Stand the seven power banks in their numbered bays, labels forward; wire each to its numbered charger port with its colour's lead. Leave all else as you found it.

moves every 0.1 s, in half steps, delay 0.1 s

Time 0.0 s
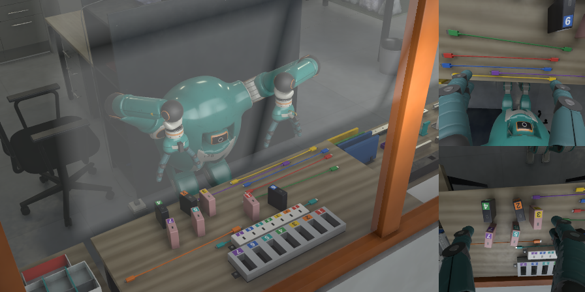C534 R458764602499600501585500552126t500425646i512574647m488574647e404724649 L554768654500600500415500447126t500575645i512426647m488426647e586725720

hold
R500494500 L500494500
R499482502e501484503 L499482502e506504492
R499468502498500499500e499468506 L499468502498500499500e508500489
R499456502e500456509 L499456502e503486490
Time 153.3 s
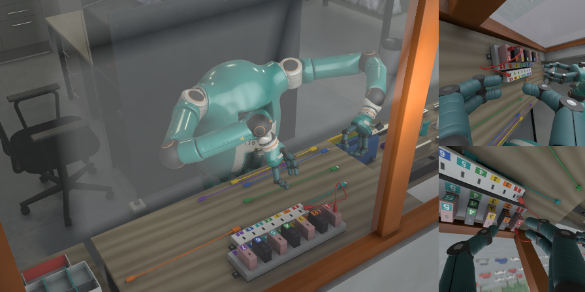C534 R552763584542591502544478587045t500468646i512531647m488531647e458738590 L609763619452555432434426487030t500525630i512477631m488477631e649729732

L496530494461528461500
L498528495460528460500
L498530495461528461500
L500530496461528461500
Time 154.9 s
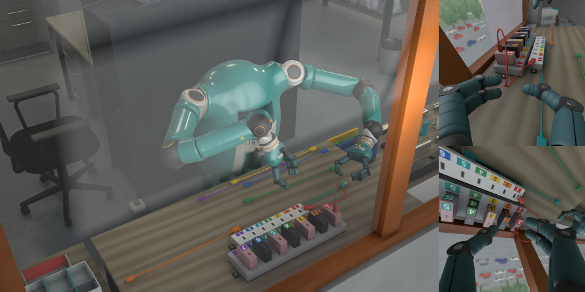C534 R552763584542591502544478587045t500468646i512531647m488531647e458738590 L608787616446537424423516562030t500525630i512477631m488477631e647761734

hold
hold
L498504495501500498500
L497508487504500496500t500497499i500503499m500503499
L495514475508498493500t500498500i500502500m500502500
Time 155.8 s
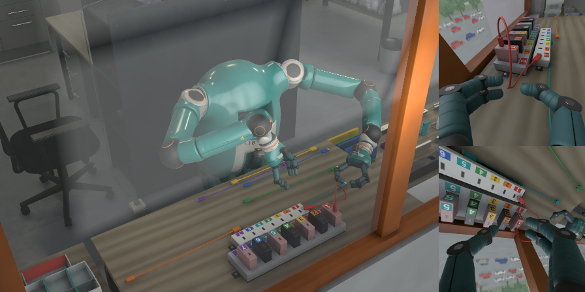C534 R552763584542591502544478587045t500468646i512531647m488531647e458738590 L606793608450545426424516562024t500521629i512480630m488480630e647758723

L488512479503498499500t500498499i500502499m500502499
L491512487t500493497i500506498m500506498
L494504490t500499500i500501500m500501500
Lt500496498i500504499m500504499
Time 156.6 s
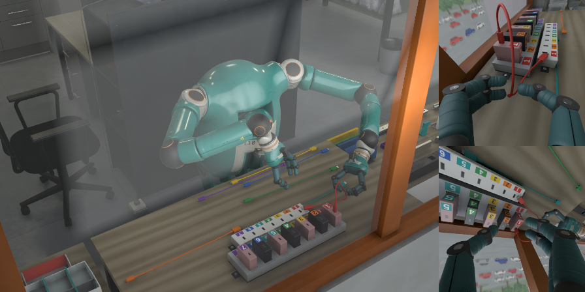C534 R552763584542591502544478587045t500468646i512531647m488531647e458738590 L604795604451547427423516562016t500517629i512484630m488484630e646759719

Lt500496500i500505500m500505500
Lt500496500i500505500m500504500
Li500505500m500504500
Lt500497500i500505500m500505500
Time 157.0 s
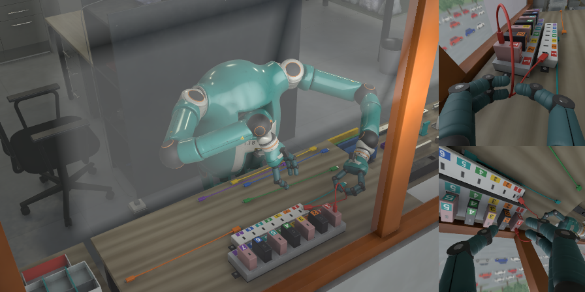C534 R552763584542591502544478587045t500468646i512531647m488531647e458738590 L604795604451547427423516562006t500512629i512490630m488489630e646759719

Lt500496500i500505500
Lt500496500i500505500m500505500
Lt500495500i500505500m500505500
Lt500497499i500506499m500505500
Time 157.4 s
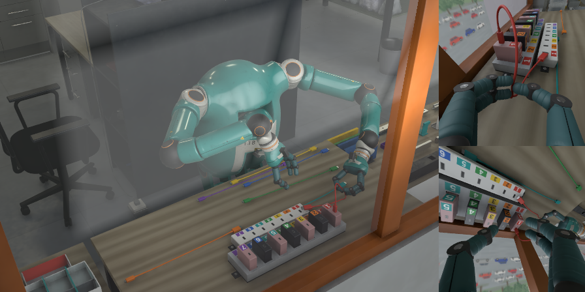C534 R552763584542591502544478587045t500468646i512531647m488531647e458738590 L604795604451547427423516562000t500510630i512494631m488493631e646759719

Lt500500499m500506499
Lt500496497i500504497m500503498
Lt500490493i500507495m500507495
Lt500485490i500510492m500509493
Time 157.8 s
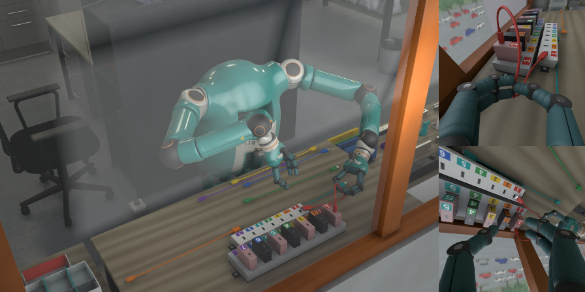C534 R552763584542591502544478587045t500468646i512531647m488531647e458738590 L604795604451547427423516562000t500510631i512496632m488496632e646759719

Lt500485490i500511493m500510493
hold
hold
hold
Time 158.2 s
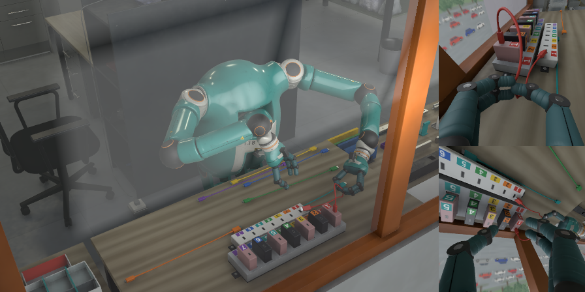C534 R552763584542591502544478587045t500468646i512531647m488531647e458738590 L604795604451547427423516562000t500507630i512497631m488497630e646759719

hold
L500498500
L500496500
L500492500
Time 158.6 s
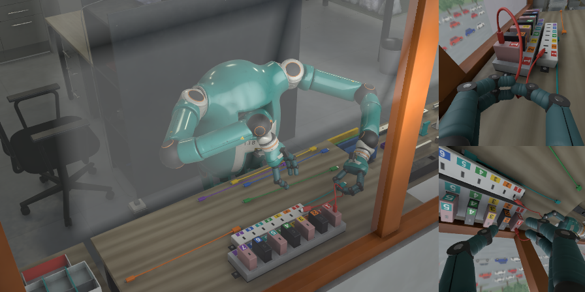C534 R552763584542591502544478587045t500468646i512531647m488531647e458738590 L604795604451547427423516562000t500507630i512497631m488497630e646759719

L500484500
L500476500
L500468500504498502500
L498464499506494505500
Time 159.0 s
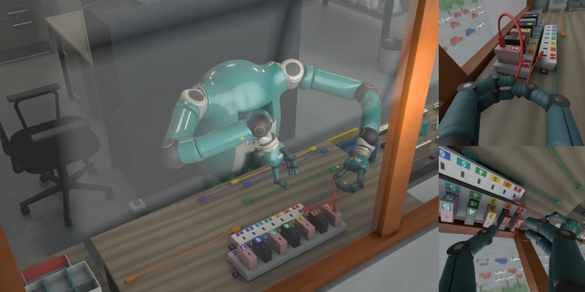C534 R552763584542591502544478587045t500468646i512531647m488531647e458738590 L604791604451547427423516562000t500507630i512497631m488497630e647756719

L499462497511490510500
L499462497515486514500
L496464498520482519500
L495466497525478521500e504448488
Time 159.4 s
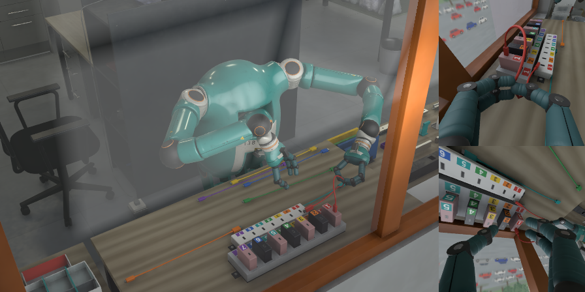C534 R552763584542591502544478587045t500468646i512531647m488531647e458738590 L604783603453550427417503555000t500507630i512497631m488497630e648748718

L496466496527476522500e500448487
L496468496526474524500e498458486
L497468496528474525500e498462486
L497474496530476526500e496466485
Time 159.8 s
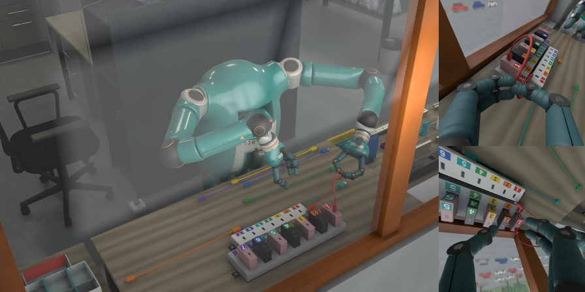C534 R552762584543590502544478587045t500468646i512531647m488531647e458738590 L603776603457555429410481540000t500507630i512497631m488497630e648739716

L496468494528474525500
L496468496528474525500
L496470496528474525500
L496468494526474524500
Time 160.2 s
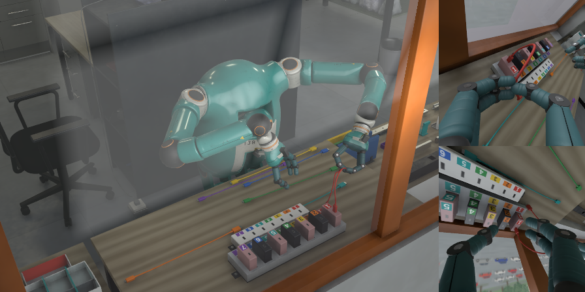C534 R552763584542591502544478587045t500468646i512531647m488531647e458738590 L602770602459562434411457515000t500507630i512497631m488497630e647732712

L496468496528474525500
L496470496527476527500
L496470496527474527500
L494474495527474527500
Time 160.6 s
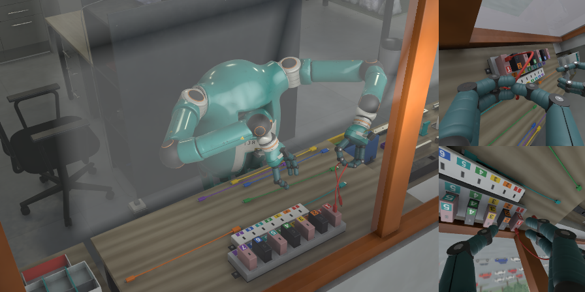C534 R552763584542591502544478587045t500468646i512531647m488531647e458738590 L602763601458567439421440488000t500507630i512497631m488497630e645727708

L490478493529472528500
L487482494530470530500
L485484495531468533500
L482488496532468534500
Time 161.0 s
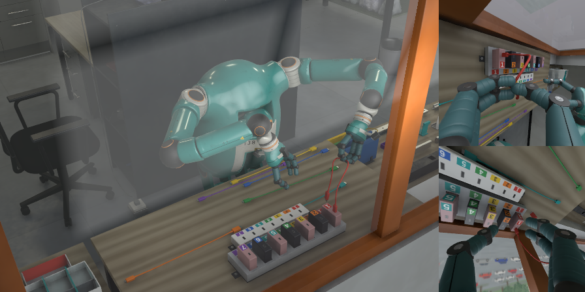C534 R552763584542591502544478587045t500468646i512531647m488531647e458738590 L600758600456571445441431458000t500507630i512497631m488497630e643723704

L479492494531466536500
L477494493531464536500e491486487
L477496493531464536500e491488487
L479494494531466536500e493494487
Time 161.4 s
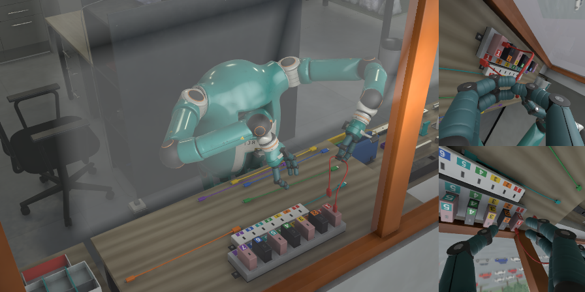C534 R552763584542591502544478587045t500468646i512531647m488531647e458738590 L594756598450571450480434427000t500507630i512497631m488497630e640720699

L479496494531466536500e493494487
L477496493532464538500
L477492493531464537500
L479496494531464536500
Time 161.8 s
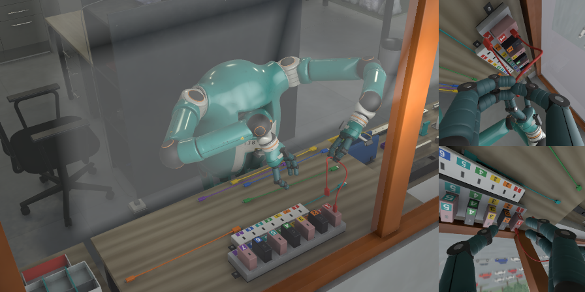C534 R552763584542591502544478587045t500468646i512531647m488531647e458738590 L589755597443567452518453413000t500507630i512497631m488497630e639719697

L479496494531466536500
L477494493531466537500
L476496495532464538500
L478496496533466537500
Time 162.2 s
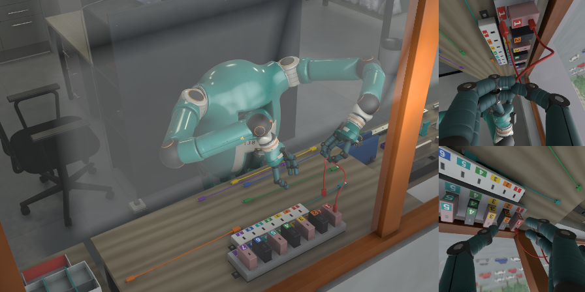C534 R552763584542591502544478587045t500468646i512531647m488531647e458738590 L584754595438561452550485415000t500507630i512497631m488497630e638718696

L479494494531468533500
L480496495527470531500
L484498496521476526500
L488498496517482520500
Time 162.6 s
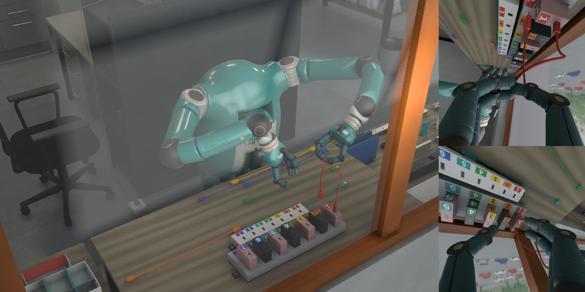C534 R552763584542591502544478587045t500468646i512531647m488531647e458738590 L580753594435557450568514428000t500507630i512497631m488497630e638717695

L492496498512486512500
L496498500507492508500
L498500499
hold
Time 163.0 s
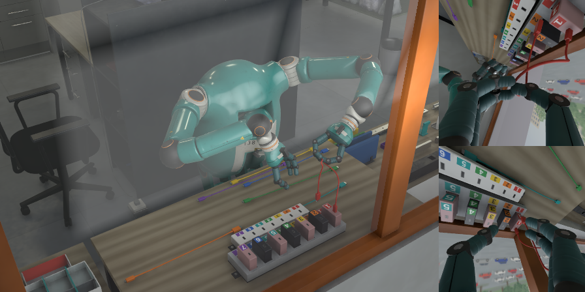C534 R552763584542591502544478587045t500468646i512531647m488531647e458738590 L578752594434554448573528437000t500507630i512497631m488497630e638716695

L500500500
hold
hold
hold
